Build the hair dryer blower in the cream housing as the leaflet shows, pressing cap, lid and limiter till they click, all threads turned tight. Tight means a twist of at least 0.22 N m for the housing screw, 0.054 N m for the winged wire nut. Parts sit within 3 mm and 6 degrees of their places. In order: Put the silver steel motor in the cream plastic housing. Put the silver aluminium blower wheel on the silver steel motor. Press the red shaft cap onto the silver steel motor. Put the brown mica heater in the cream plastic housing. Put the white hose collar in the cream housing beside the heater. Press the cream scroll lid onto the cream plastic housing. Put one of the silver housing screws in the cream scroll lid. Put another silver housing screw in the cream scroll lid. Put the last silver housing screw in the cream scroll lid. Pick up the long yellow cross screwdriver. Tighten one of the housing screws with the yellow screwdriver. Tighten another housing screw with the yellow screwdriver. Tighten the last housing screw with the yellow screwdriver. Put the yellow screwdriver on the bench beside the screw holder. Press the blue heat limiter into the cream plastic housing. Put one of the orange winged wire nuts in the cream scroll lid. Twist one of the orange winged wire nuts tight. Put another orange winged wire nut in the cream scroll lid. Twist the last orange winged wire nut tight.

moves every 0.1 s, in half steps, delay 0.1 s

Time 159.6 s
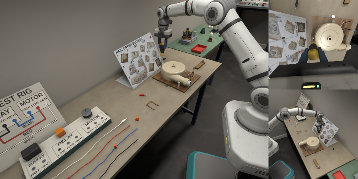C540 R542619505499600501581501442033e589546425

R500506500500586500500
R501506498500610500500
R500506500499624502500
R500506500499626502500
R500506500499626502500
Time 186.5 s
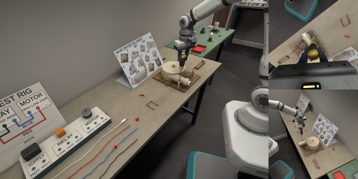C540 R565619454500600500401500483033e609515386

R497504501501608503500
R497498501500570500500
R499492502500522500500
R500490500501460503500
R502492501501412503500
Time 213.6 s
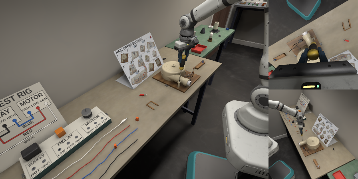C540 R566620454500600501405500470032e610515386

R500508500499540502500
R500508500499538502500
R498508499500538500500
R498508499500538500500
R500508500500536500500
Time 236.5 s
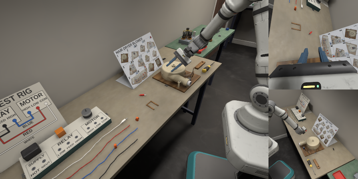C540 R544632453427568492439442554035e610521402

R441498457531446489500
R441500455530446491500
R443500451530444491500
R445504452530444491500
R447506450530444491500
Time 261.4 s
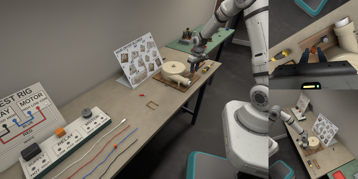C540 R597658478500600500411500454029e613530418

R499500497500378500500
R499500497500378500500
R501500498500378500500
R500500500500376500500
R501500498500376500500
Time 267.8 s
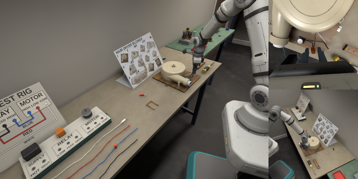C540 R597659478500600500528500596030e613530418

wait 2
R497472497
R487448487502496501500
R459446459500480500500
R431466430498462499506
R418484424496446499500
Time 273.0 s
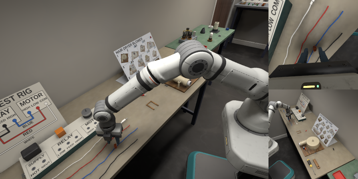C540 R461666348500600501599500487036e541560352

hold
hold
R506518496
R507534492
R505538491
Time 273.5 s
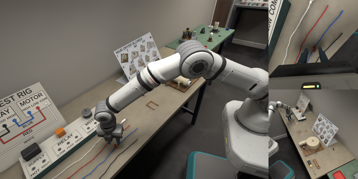C540 R462669348500600501599500487036e541560352

R502526494
R501514498
hold
hold
R500498500500500500465
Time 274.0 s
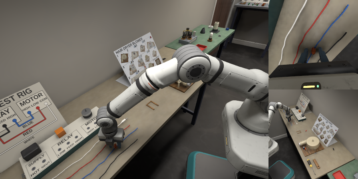C540 R462674346500600501599500487036e539563351

hold
hold
hold
hold
hold
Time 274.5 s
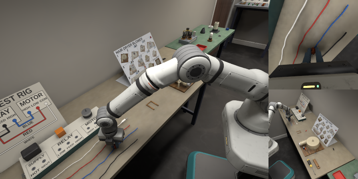C540 R462673346500600501599500487014e539563351

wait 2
R502478501
R507454504
R517428518500502500500
R531418534500504500500
R548426550498506499500
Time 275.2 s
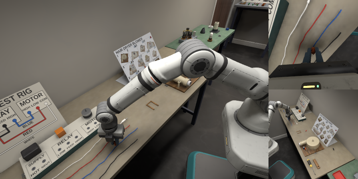C540 R463665348499600501599501486014e543557352

R564442562498510499500
R570460573500514500500
R573474578501516498500
R575486578501520498500
R575492578501522498500
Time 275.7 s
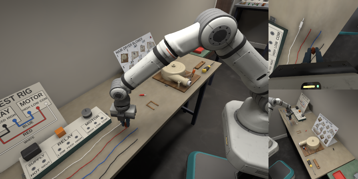C540 R479651364499600500597501477014e556539361

R577494579500520500500
R577494579500520500500
R577494579501522498500
R575494578501522498500
R575494578501520498500
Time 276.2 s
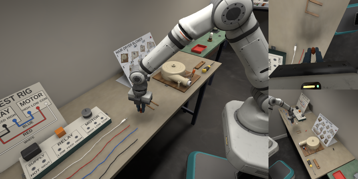C540 R499650385499600500591501458014e568530370

R577494579502520501500
R577494579502522501500
R577494579501522498500
R574496580501522498500
R574496580501520498500
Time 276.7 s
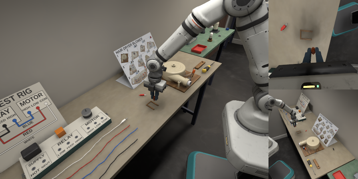C540 R519648406499600500581501442014e580524379

R575494578500520500500
R575494578500522500500
R577496579501522498500
R576496581501520498500
R576494581503520499500
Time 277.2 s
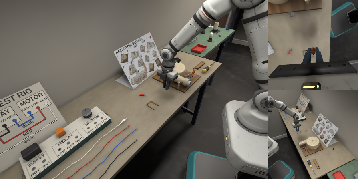C540 R539647426499600500568500427014e590521387

R575494578503522499500
R575494578501522498500
R574496580500520500500
R574496580500520500500
R575494578501522498500
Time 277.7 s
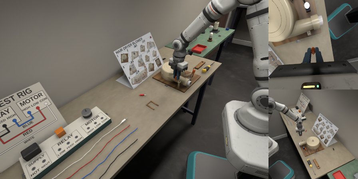C540 R559646447499600500554500416014e599521395

R575494578501522498500
R576494581503522499500
R576496581502520501500
R574496580500520500500
R574500580501516498500
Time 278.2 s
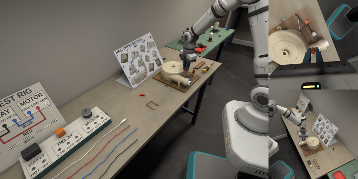C540 R579645468499600500536500407014e607523405

R575504578501514498500
R570512574501510498500
R560520565500506500500
R541530546
R525534525
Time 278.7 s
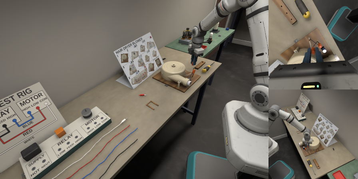C540 R597647487500600500526500403014e614529417

R509522510503500499500
R503508503
hold
hold
R498502499
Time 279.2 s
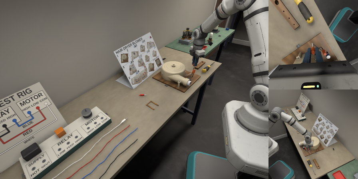C540 R601652491500600500525500403014e615532421

R498506499
R498510499
R499512502
R500512500
R500512500
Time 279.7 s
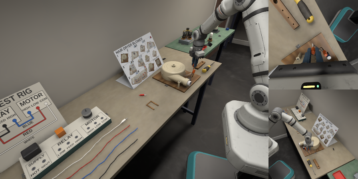C540 R600654491500600500525500403014e615533422

R500512500
R500510500
R500510500
R500512500
hold
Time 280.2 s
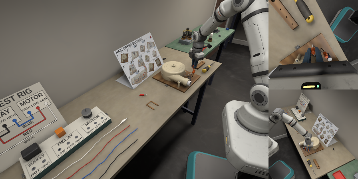C540 R600657491500600500525500403014e614535423

R500500500
hold
hold
hold
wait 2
R500500500500546500500
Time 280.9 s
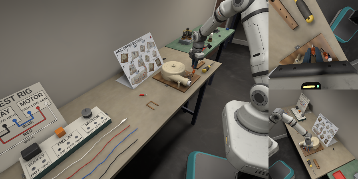C540 R600657491500600500525500403014e614535423

R500500500500592500500
R500500500500612500500
R500500500500612500500
R500500500500612500500
R500500500498612499500
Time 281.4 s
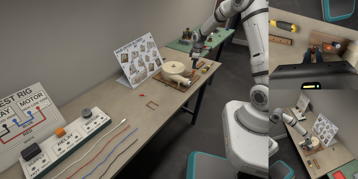C540 R600657490500600500446500416014e614535424

R500500500498614499500
R500500500500614500500
R498500499500614500500
R498500499500614500500
R498500499500612500500
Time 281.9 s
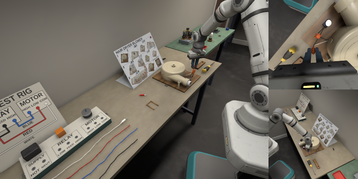C540 R600657490499600500400499502014e614535424

R498500499500612500500
R498500499498614499500
R498500499498614499500
R497500501500614500500
R497500501501614498500
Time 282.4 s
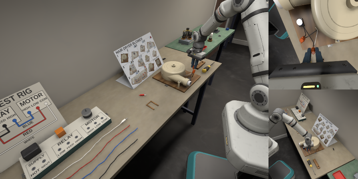C540 R600657490499600500449500586014e615535424

R497500501500612500500
R497500501500612500500
R497500501500614500500
R499500502500614500500
R499500502500614500500
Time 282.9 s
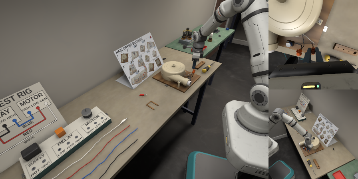C540 R600657491499600500547500588014e614535424

R499500502500606500515
R499500502500568500500
R499500502500526500500
R497500501500504500500
hold
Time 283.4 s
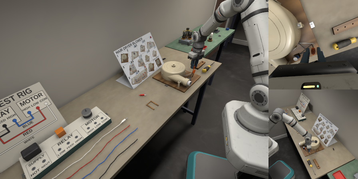C540 R600657491499600501589500545029e614535424

hold
R501500498500492500500
R501500498500454500500
R500500500500414500500
R500498500500392500500
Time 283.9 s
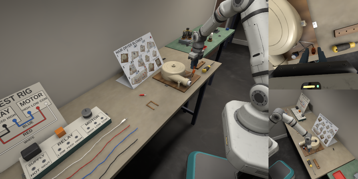C540 R600657491499600501578500563029e614535424

R500500500500388500500
R501500498500388500500
R501500498499388502500
R500498500499388502500
R500500500500388500500
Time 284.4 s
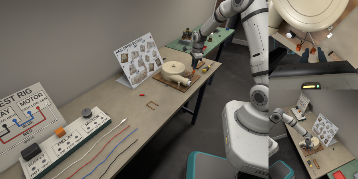C540 R600657490499600500488500599029e614535424

R500500500500388500500
R501500498500388500500
R503500499500388500500
R502500501500388500500
R500500500500388500500
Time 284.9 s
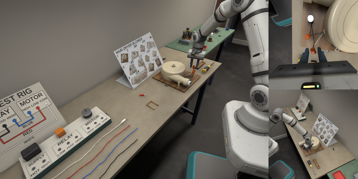C540 R600657490500600500410500543029e614535424

R500500500500388500500
R500498500500386500500
R502498501500386500500
R502500501500388500500
R500500500500396500471
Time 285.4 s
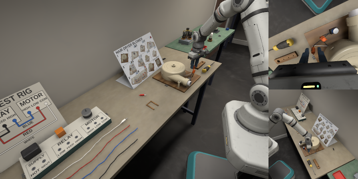C540 R600657491500600500416500445029e614535424

R500500500500432500500
hold
hold
hold
hold
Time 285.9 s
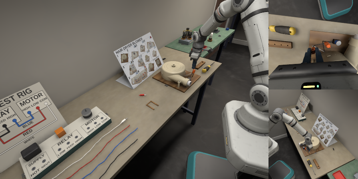C540 R600657491500600500444500417014e614535424

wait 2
R500500500500544500500
R500500500498590499500
R500500500498610499500
R500500500500612500500
R498500499502612501500
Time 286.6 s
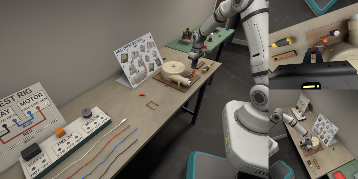C540 R600657490500600499411500455013e614535424

R498500499500612500500
R498500499500612500500
R498500499500612500500
R498500499500612500500
R498500499500614500500
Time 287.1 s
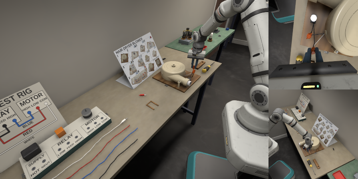C540 R600657490499600500414500552013e614535424

R498500499500614500500
R497500501500612500500
R497500501500612500500
R497500501500612500500
R497500501500612500500
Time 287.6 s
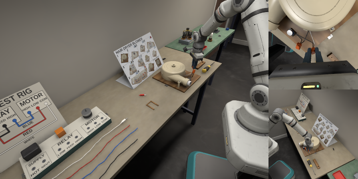C540 R600657491499600500499500600013e614535424

R497500501500612500500
R497500501500612500500
R499500502500606500516
R499500502500568500500
hold
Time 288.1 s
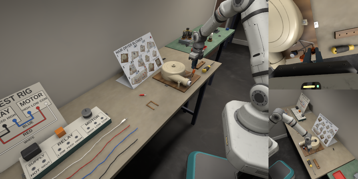C540 R600657491499600501583500555017e614535424

R500500500500504500500
R500500500500492500500
R498500499500450500500
R498498499500406500500
R501498498500382500500
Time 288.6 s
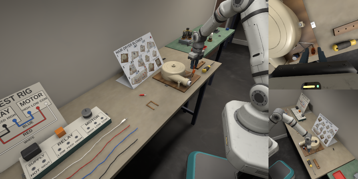C540 R600657491499600501582500557029e614535424

R501500498500378500500
R501500498500376500500
R500500500499376502500
R500500500499376502500
R500500500500378500500
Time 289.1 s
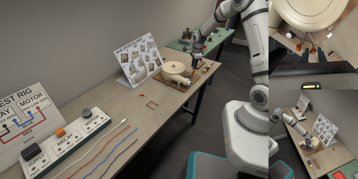C540 R600657491499600500488500599029e614535424

R501500498500378500500
R501500498500378500500
R502500501500376500500
R502500501500376500500
R500498500499378502500
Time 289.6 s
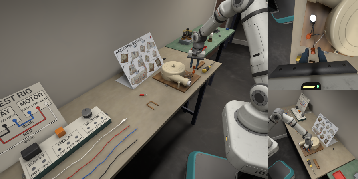C540 R600657490499600500406500534029e614535424

R500498500499378502500
R502500501500376500500
R502500501500376500500
R500500500500378500500
R500500500500378500500
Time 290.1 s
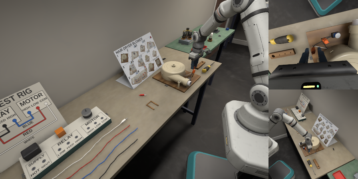C540 R600657490500600499428499430029e614535424

R500500500500376500500
R499500502500376500500
R499500502499378502500
R500500500499378502500
R500498500502378501500
